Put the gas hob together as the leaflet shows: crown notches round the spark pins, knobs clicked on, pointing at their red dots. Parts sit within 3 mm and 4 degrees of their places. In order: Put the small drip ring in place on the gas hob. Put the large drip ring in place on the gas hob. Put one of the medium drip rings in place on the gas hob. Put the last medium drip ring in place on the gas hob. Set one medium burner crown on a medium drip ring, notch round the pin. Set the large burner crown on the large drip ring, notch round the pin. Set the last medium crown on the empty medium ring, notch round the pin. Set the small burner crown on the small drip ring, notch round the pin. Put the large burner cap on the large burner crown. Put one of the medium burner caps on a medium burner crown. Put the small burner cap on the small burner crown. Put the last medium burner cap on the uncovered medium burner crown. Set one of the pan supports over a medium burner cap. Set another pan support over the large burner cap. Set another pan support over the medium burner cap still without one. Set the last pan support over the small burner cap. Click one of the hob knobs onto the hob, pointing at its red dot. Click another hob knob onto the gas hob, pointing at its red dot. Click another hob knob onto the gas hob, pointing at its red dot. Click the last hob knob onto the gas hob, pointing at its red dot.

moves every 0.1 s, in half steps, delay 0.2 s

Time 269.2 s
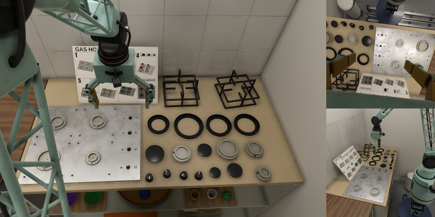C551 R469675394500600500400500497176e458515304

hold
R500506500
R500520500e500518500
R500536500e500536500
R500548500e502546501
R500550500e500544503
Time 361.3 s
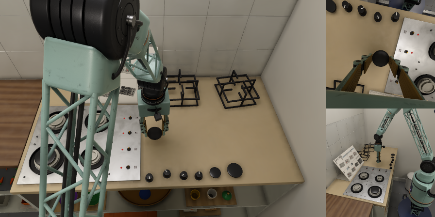C551 R496726400502600500401502489066e475545334

R369500526
R370500527
R370502527
R369502526
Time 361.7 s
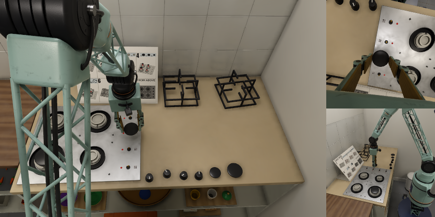C551 R468726405502600500401502489066e460545337

R369502526
R369500526
R369500529
R369502526
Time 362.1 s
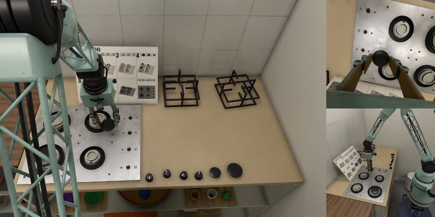C551 R441726410502600500401502489066e444547340

R369504529
R368502527
R369504526
R372508526
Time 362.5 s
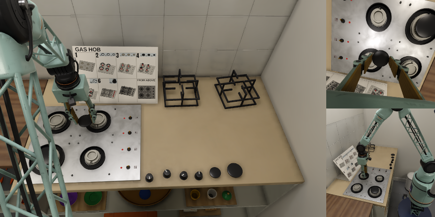C551 R414726416502600500401502489066e429550343

R383514525
R401518522
R433520514
R464520509
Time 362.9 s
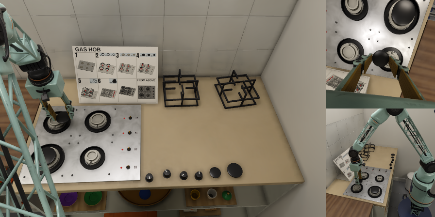C551 R387727421502600499401502489066e414556347

R486514504
hold
R502500501
hold
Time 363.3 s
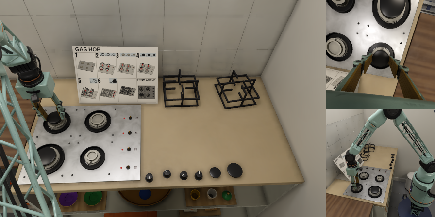C551 R377731423501600500401501489066e409560349

R500502500
R500510500
R500518500
R500520500
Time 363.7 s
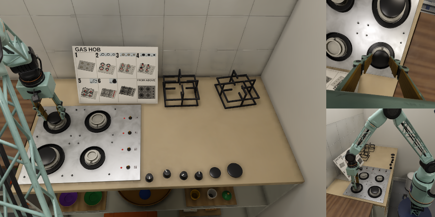C551 R378731423500600500401500489066e409560349

R500516500
R500508500
hold
hold
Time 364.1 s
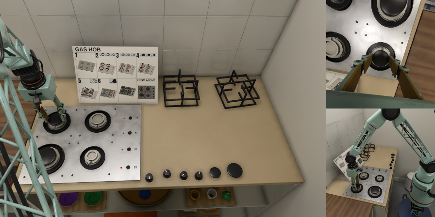C551 R378735423500600500401500489066e408562351

R500504500500500500513
R500502500
hold
R500500500
R500488500
R503476500500500500490
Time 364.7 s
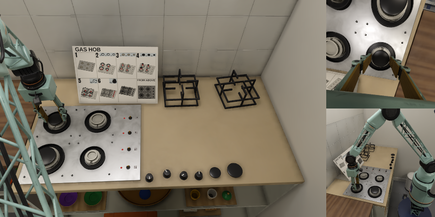C551 R378735423500600500401500489079e408562351

R511470496
R528474492
R559480479
R591486469
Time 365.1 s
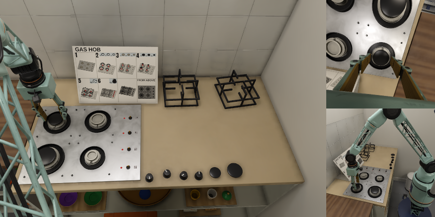C551 R379731423500600500401500489079e410559349

R615490463
R624494458
R629496454
R630498457
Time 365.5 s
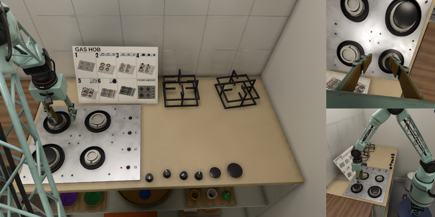C551 R396728417499600501401499489070e420553344

R631500456
R631500456
R631500456
R630500457
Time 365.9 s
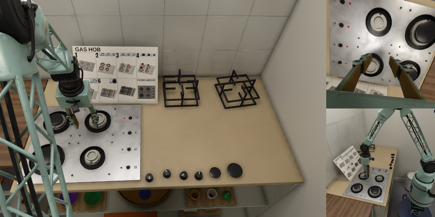C551 R423727408498600501401498489070e436547339

R631500456
R631500456
R631500456
R630500457
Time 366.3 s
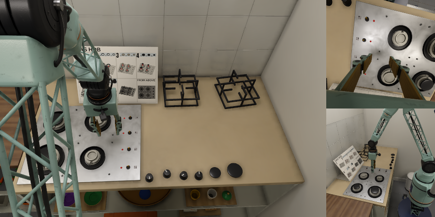C551 R450727399498600501401498489070e452543335

R630500457
R631500456
R631500456
R631500456
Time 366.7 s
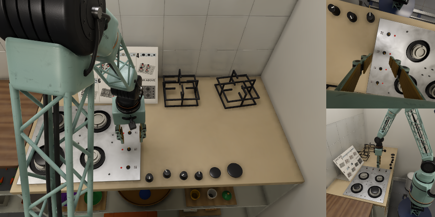C551 R477727390498600501401498488070e467541330

R631500456
R634500455
R632502457
R632500457
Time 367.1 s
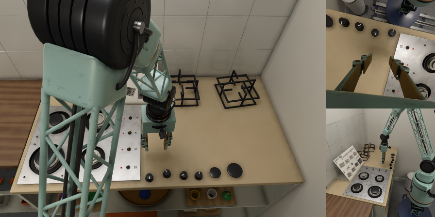C551 R505727381497600501401498488070e483541325

R632502457
R632504454
R632508457
R630512457
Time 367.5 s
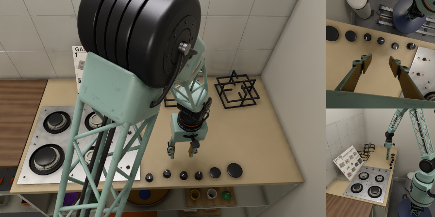C551 R532727372497600501401498488070e498543319

R619522461
R598532467
R564534480
R533532491
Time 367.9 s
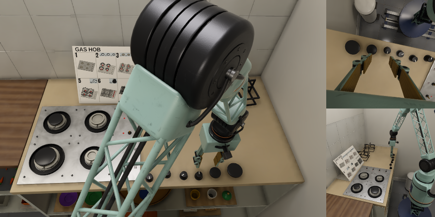C551 R558730363497600501401497489070e514547315

R510518498
R503508500
hold
hold
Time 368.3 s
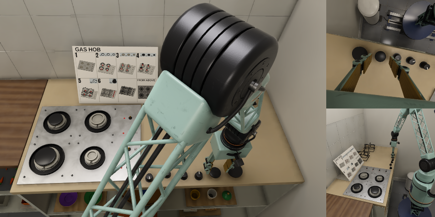C551 R567736360499600500401499489070e522551317

R500512500
R500526500
R500534500
R500530500500500500474
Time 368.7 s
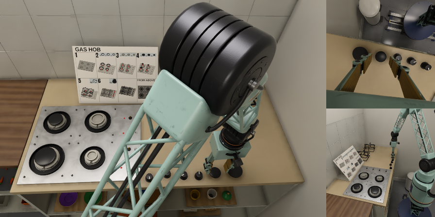C551 R567736360500600500401500489070e522552317

R500520500
hold
hold
hold
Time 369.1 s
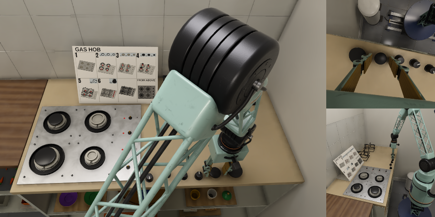C551 R567743360500600500401500489062e525555320

hold
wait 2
R500488500
R497472500
R483448502
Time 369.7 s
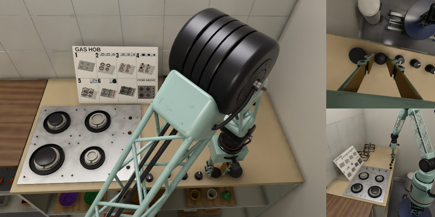C551 R567743360500600500401500489048e525555320

R461436504
R425438508
R396454512
R378470515
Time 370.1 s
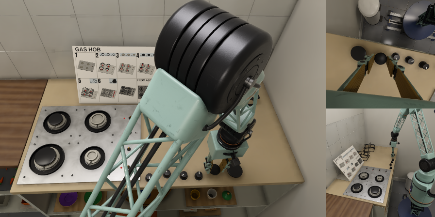C551 R563733360500600500401500489048e518549316

R373482514
R372492516
R372498516
R371502514
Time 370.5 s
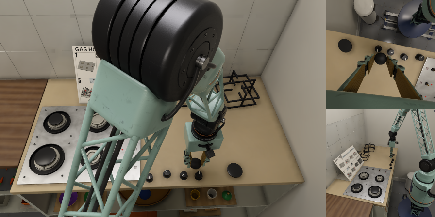C551 R540726363503600500401503489048e500541314

R368502515
R371500514
R371500514
R371502514
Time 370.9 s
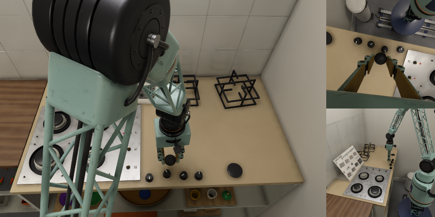C551 R513726366503600500401503489048e485537316

R371502514
R372502513
R375502515
R375502515
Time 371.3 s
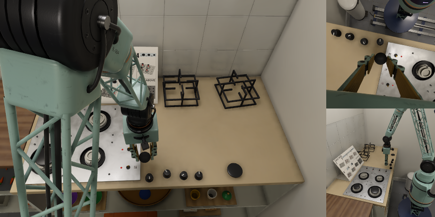C551 R486726369503600500401503489048e469536318

R376502514
R373504514
R373508514
R383514515
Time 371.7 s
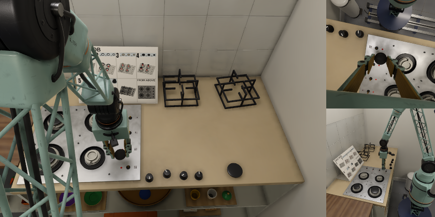C551 R460726372503600500401503489048e455535320

R399516512
R428520508
R458522504
R483516504
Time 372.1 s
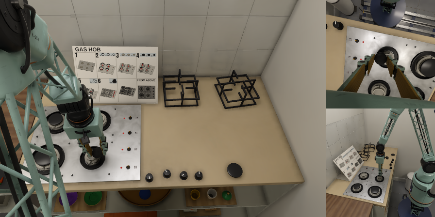C551 R436728375503600500401503489048e441537323

hold
R500500500
hold
hold
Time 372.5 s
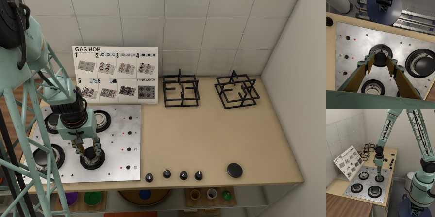C551 R430731375500600500401500489048e438539327

R500508500
R500516500
R500522500
R500518500
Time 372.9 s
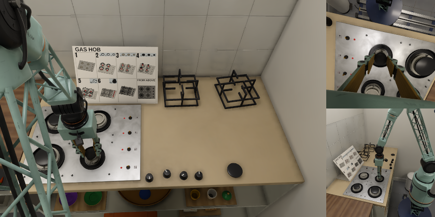C551 R430732375500600500401500489048e438539327

R500512500
hold
hold
hold
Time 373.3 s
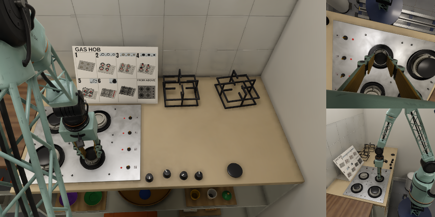C551 R430735375500600500401500489048e438541331

R500500500500500500513
hold
hold
R500498500
R500488500
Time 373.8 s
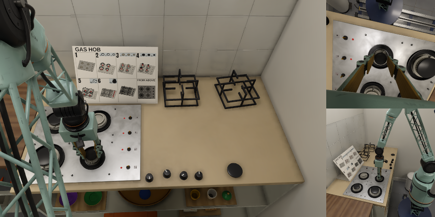C551 R430735375500600500401500489059e438541331

R502478501500500500526
R508472499
R523474498
R554480495
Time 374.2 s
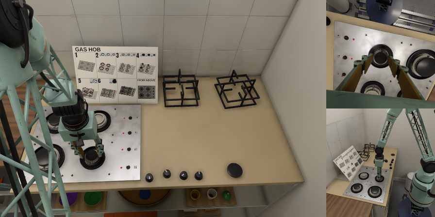C551 R430733375500600500401500489070e438540328

R585486492
R607490490
R618494489
R623496491
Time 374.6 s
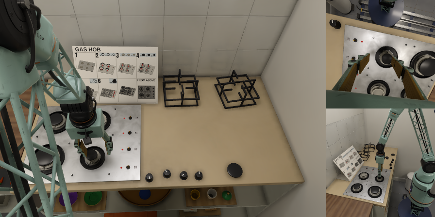C551 R440728374499600500401499488088e445537324

R625498490
R628500490
R631500490
R631500490
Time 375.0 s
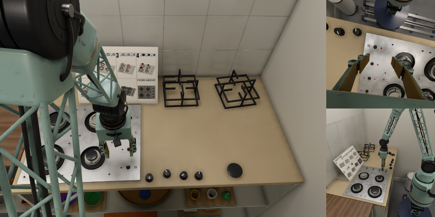C551 R465727372497600500401497489088e461536321

R630500488
R632502488
R634502490
R631502490
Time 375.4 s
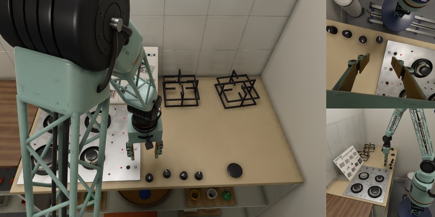C551 R493727370497600500401497488088e477537320

R631500490
R631500490
R632502488
R632502488
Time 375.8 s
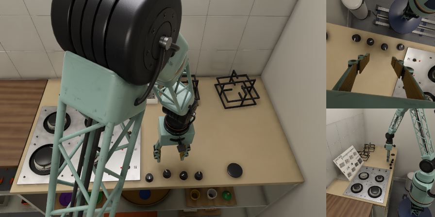C551 R520727368497600501401497489088e492540318

R630500488
R631502490
R633504491
R631510490
